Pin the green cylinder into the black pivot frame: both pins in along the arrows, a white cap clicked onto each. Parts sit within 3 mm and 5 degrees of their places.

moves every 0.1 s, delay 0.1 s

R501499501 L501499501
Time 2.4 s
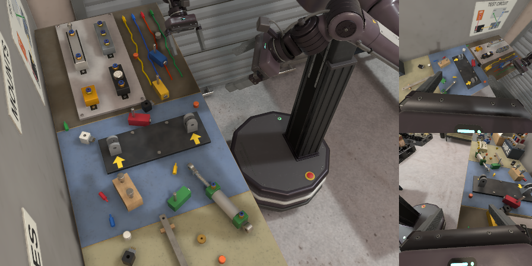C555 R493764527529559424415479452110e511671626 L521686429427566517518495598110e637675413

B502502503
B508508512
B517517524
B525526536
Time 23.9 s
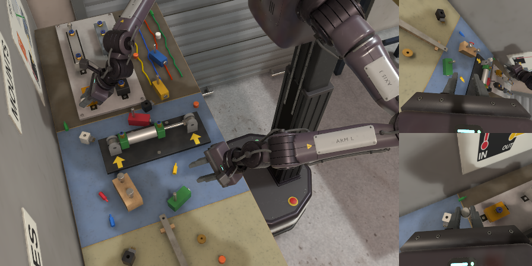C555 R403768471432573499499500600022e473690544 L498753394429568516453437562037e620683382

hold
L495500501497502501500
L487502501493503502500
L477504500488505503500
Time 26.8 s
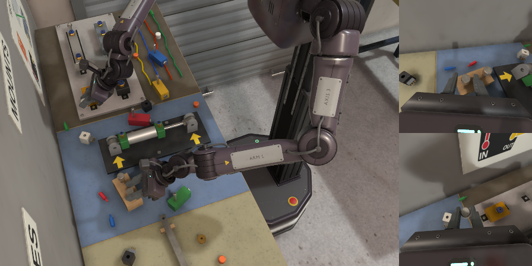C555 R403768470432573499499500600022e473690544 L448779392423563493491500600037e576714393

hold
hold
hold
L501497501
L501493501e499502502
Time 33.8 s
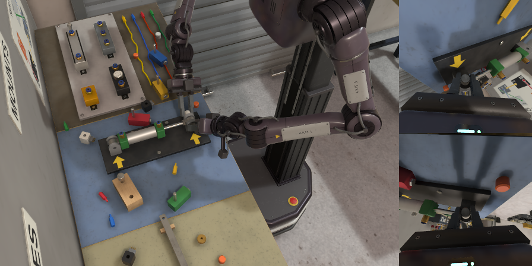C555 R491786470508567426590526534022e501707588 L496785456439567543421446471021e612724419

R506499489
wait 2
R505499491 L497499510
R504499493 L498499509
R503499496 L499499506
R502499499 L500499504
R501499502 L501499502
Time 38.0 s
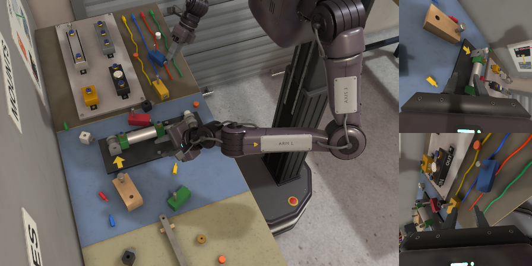C555 R474779537451577460531559575038e511668615 L469770426428566522460435565037e596719400

R485500561525494522500 L470490473471515508500
R485501561526494520500 L470489473471515507500
R485502560527495518500 L470490474472515506500
R486505554525497516500 L472494477474513504500
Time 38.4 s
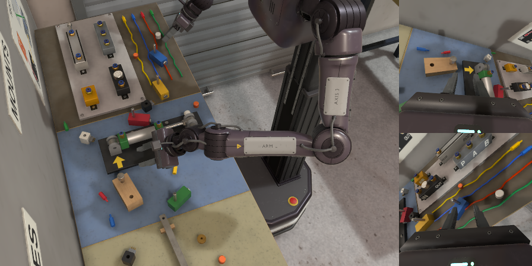C555 R467779565430570484508531595038e512665616 L455766414424564511486468594037e584715394

R488508545521498513500 L475498480478511503500
R490510532516498509500 L481504485484509503500
R493512520510499505500 L487508490489506502500
R496510508505500503500 L494509495
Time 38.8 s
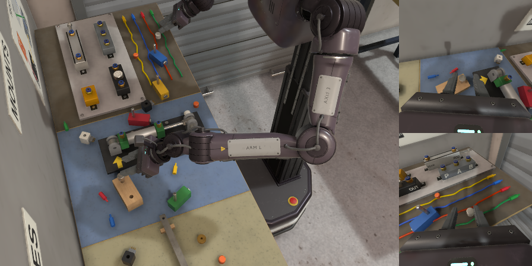C555 R462782582421561499502504600038e513672616 L444766407422563504501495600037e574712392

R498507501 L498507499
L500504500500500500500
hold
hold
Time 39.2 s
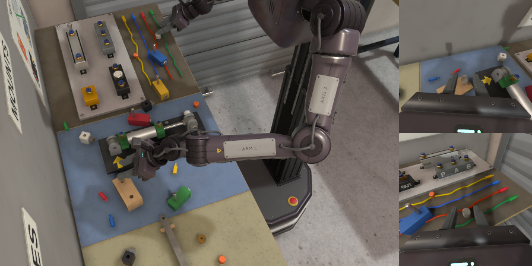C555 R461786584419559501502500600038e514677615 L442770406422562503504500600037e572713393

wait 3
R502499499 L502500499
hold
hold
R501500499
R500502499 L501501500
R499504500 L500504499
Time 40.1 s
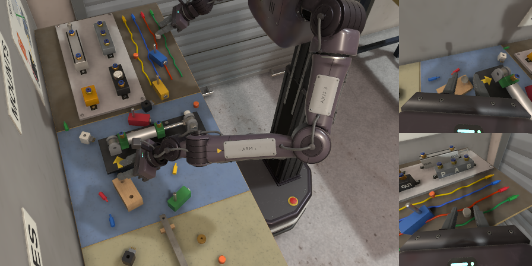C555 R461786584419559501502500600038e514677615 L442770406422563503504500600037e572713393

R498507500 L499508499
R496510500 L498511500
R496512501 L497513500
R497512501 L496512500
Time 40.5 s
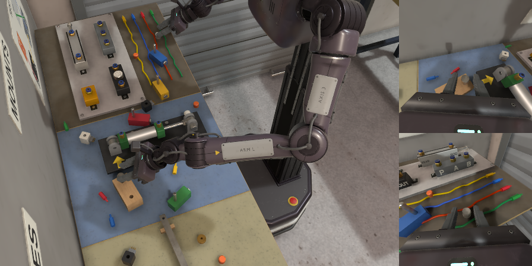C555 R459790584419559501502500600038e514680614 L441774406422563503504499600037e570714394

R498509500 L497510500499499500500
R499507499500500500462e496506496 L499506500499499500463
R500503500e497502498 L501503499
Re499499500
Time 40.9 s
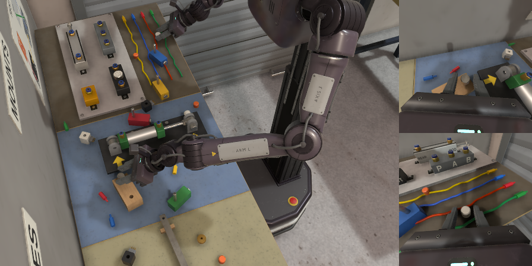C555 R457794585419559501501500600038e514684612 L439779406422563502503500600037e568715396

hold
hold
hold
hold
L501496500
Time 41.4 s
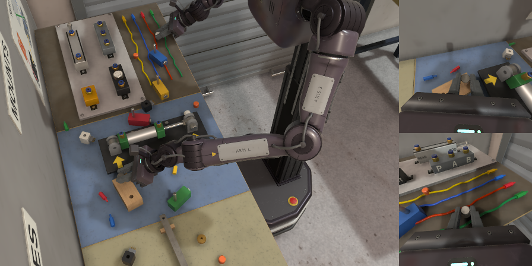C555 R458794585419559501502500600022e514684612 L440779405422563502503500600021e568715396

R501497499 L501493500
R501495499 L501486499e502500499
R501494500 L502480499
R501492500 L502472499
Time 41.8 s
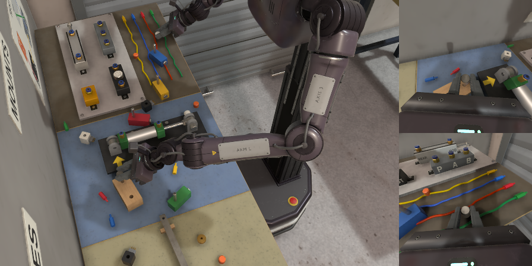C555 R458793585419559501502500600022e514683613 L439776406422563502503500600021e568715396

R501490499 L501467499501500501500
R500487496498500499500 L501466500502500500500
R498485492496501498500 L501469500504498499500
R494483482493501496500 L501476501510495499500
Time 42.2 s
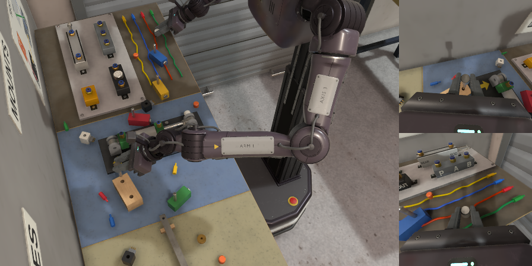C555 R457789584420560500502502600022e513679614 L440761406422563503502498600021e570712392

R490482471489502494500 L501486502516492498500
R487481461484503492500 L501496503521489497500
R485481453481504489500 L501503504525487496500
R484482449481504487500 L501506505527486494500
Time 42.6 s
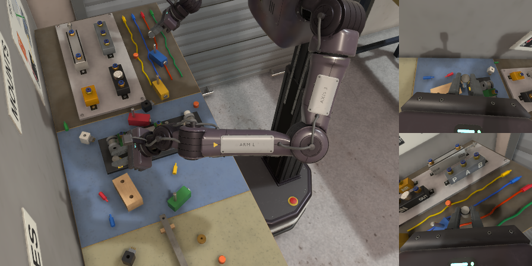C555 R452781570426567491507522597022e511670615 L439756407424565509488472595021e569713393

R484483447481505487500 L501507504528485493500e489510516
R484486446482506486500 L501507504528484493500
R485489445482506485500 L502507505528484492500
R487491444483506484500 L501507504527484491500
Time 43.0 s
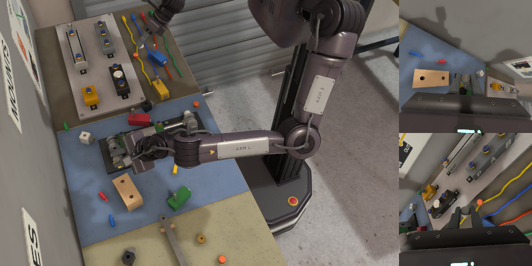C555 R443774546439575476522546586022e509668615 L439760409428567520462439569021e566717399

R487493443484506484500 L501507504526484490500
R488496442485507483500 L501506505526484489500
R488498442486507482500 L501506504526484488500
R488499440486507481500 L501506504526484487500
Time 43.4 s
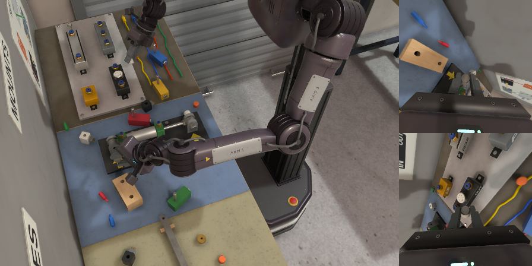C555 R436772520455581461543557570022e503680608 L439763411433568530438427528021e560719404

R489501439487508481500e474534458 L502507505525484487500
R490504438488508481500 L502508505523485487500
R491506437489507481500 L502510504521487487500
R491509437490507480500 L501513504516490490500
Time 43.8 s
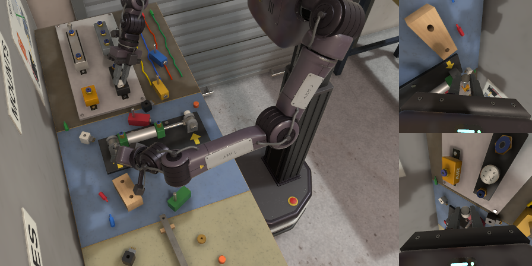C555 R430774493474582449567553552022e492695591 L439767413439568541422439486021e554718408

R491510437491507480500 L500518506511493493500
R493512439493507481500 L500523506506495496500
R496515445494506484500 L500525506
R500515457496504488500e489494439 L501524505
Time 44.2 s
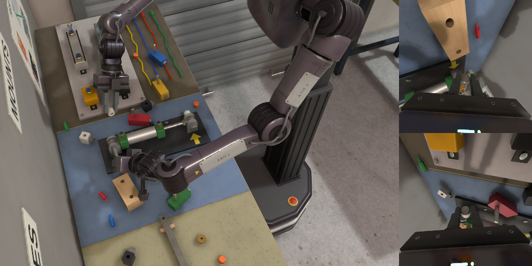C555 R425778468491580440584538539022e483703562 L438775415442568545419450470021e549716411

R500513471498503493500e492490450 L500520504
R500509484499502497500e497493465 L500513504500500500500
R503507494 L501508503
R502503500
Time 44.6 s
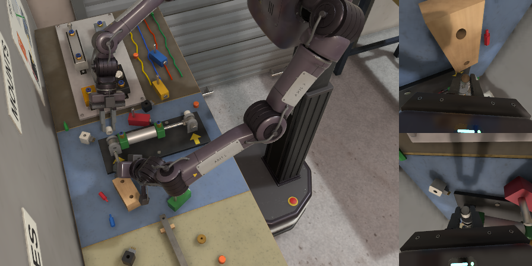C555 R425785453499578437590528533022e479701542 L438785417442568545419450470021e546716412

L502499502
R502499501
hold
hold
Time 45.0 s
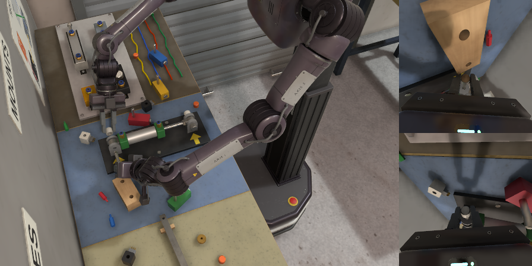C555 R425786453499578437590528533022e480701540 L438786417442568545419450470021e545715412

hold
R503499502 L501497502
R503498503
hold
hold
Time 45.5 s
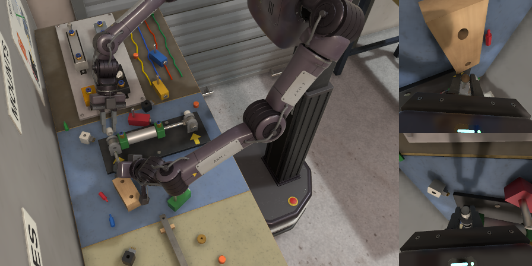C555 R425786453499578437590528533022e480701541 L438786417442568545419450470021e545715412

R502499501 L502498501
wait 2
L502498502
L501498505
R502498500 L500498507
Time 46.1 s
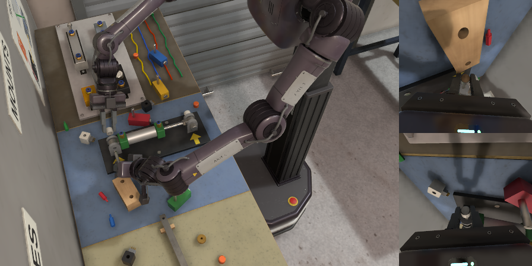C555 R425786453499578437590528533022e480701541 L438785417442568545419450470021e546716412

L499498507500501500500
L499498507
R503499501 L500498506
L501499505
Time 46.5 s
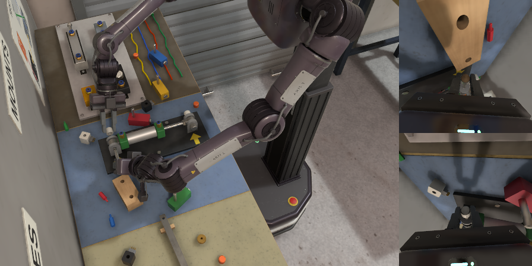C555 R425785453499578437590528533022e480701541 L437785420442568545418450471021e545716413

hold
L501498502
hold
hold
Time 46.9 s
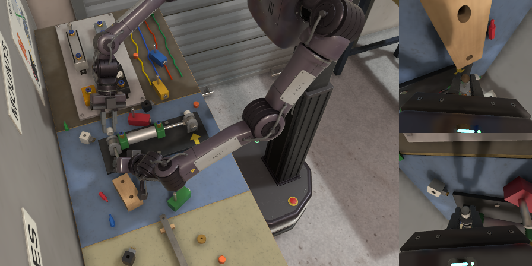C555 R425785453499578437590529533022e480702541 L437785421442568545418451470021e545716414

R502498500
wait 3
R502498501
hold
hold
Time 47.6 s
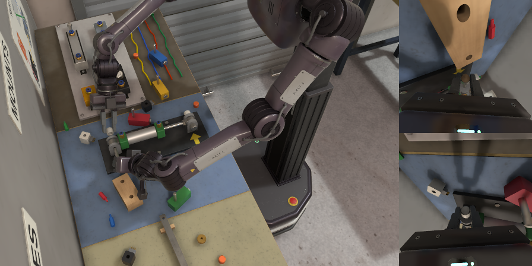C555 R425785452499578437590528533022e480701541 L436785421442568545418451471021e545716414

hold
R502499500 L501498502
L501498504
R502498499 L499498507
R503498499 L498498509
R504499498 L497498513
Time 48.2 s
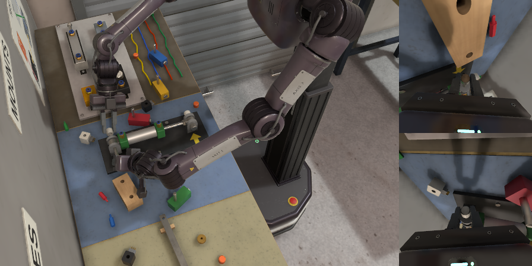C555 R425785452499578437590529533022e480701541 L436785423443568545418451471021e545716414

R504499497 L496498516
R504499495 L496498516
R505498494 L496498515501500501500
R505498493 L497499512
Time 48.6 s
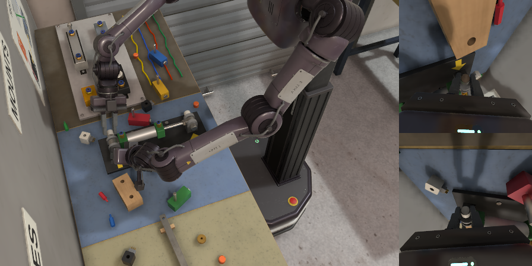C555 R426785450499578437590528533022e480701539 L434785429443568545418451471021e544717417

R505498493 L498498510
R505498493 L499498507
R505499494 L500498506e494499506
R506498492 L499498507
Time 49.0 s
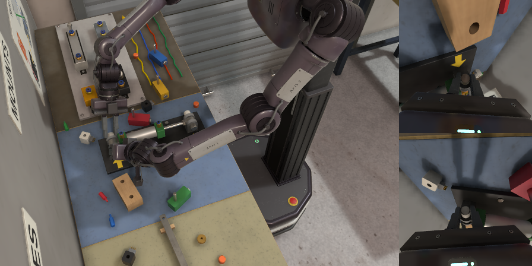C555 R427785447498578437590528533022e480701537 L432785432442568545418450470021e543717419

R506498491 L498498511
R506498490 L497498512
R506498489 L497498512
hold
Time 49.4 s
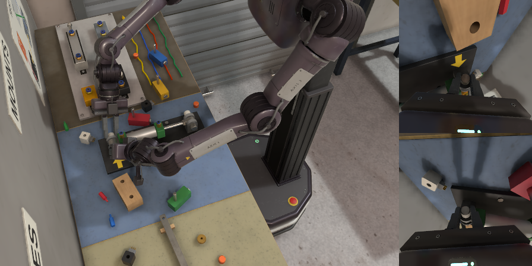C555 R427785447498578438590528533022e480701537 L432785433442568544418450470021e544718420

hold
R506498491 L498498511
R505498493 L498498509
R504498496 L499498507
R503498499 L500498505
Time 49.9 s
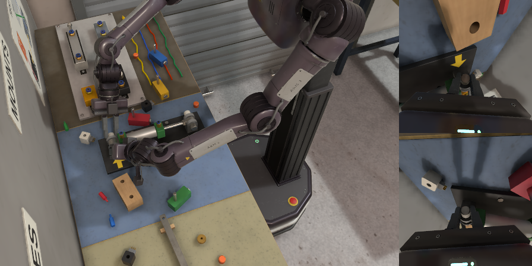C555 R427785447498578438590528533022e480701537 L432785433442568545418450470021e543718420

R502498501 L501498502
R501498502 L502498501
L502498500
R501499503
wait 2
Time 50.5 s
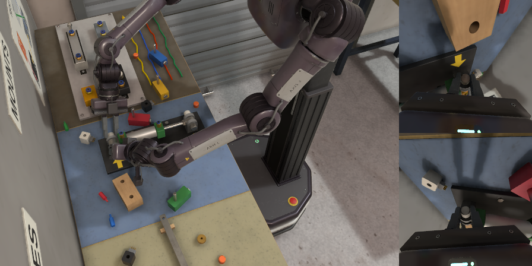C555 R427785447499578437590529533022e480702538 L432785433442568545418450470021e543718420

R501499503500500499510 L502498500500500500510
hold
hold
hold
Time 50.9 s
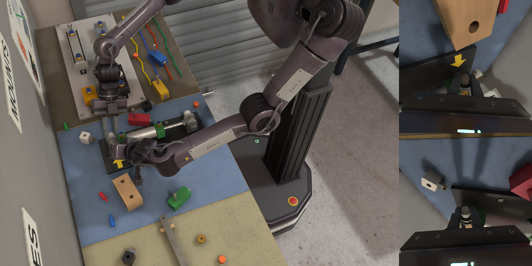C555 R427785447499578437590528533025e480701537 L432785433442568545418451470021e543718420

hold
hold
R502497502 L503498501
R502494504 L505496499
R502489506 L506491497
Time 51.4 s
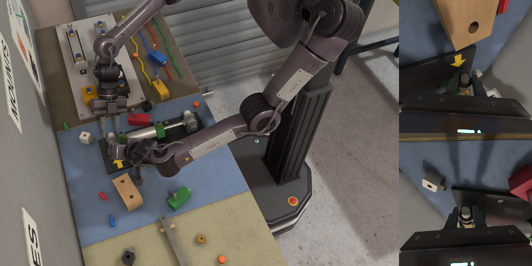C555 R427785448499578437590528533032e480701537 L432785432442568546418450470031e544718420

R502483508 L508484495
R501476509 L508477494
R500470510 L507470493
R499466509499500500540 L506467494500500500540
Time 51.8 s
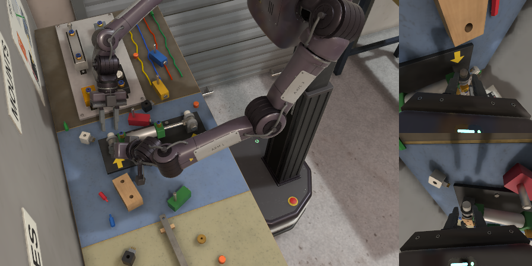C555 R427778451499578437590528533032e479701545 L435779430442568545418450470031e548720418

R499467507499500500540 L504467494500500500540
R500472505500500500540 L503472496500500500540
R500479504500500500540 L502479497501500500540
R501487502500500500540 L502487498501500500540
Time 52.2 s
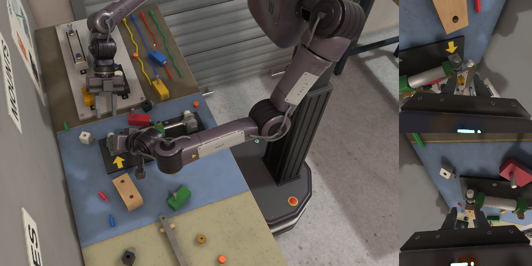C555 R426764454499577437590528533047e477698552 L436765427442568545418450470046e550720416

R501494501500500500540 L502494499500500500540
R501497500500500500534 L501498501500500500539
L501499501
hold
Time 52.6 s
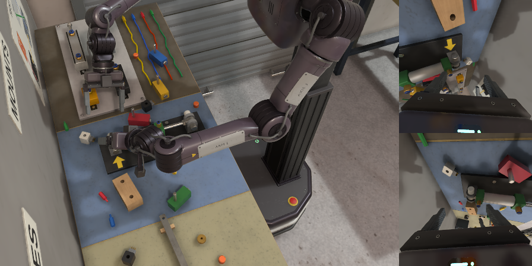C555 R426761455499578437590528533105e477697553 L437762427442568545418451470096e550720416

hold
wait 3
R501500501 L502500500
hold
R502500500
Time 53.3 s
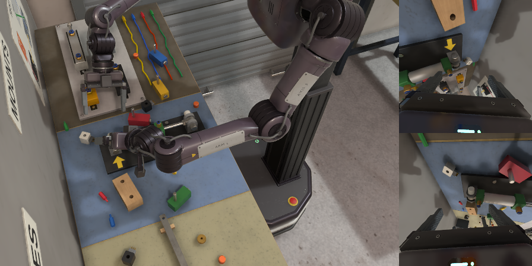C555 R426761455499578437590528533110e477697553 L437762427442568545418451470110e550720416

hold
hold
hold
hold
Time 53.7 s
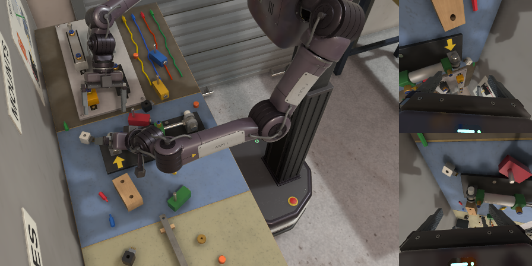C555 R426762454499578437590528533110e477697553 L437762427442568545418451470110e550720416

hold
hold
hold
hold
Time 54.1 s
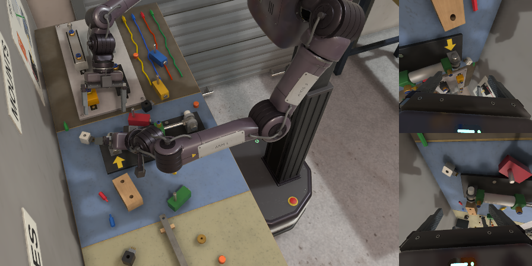C555 R426762454499578437590528533110e477697553 L437762427442568545418451470110e550720416

hold
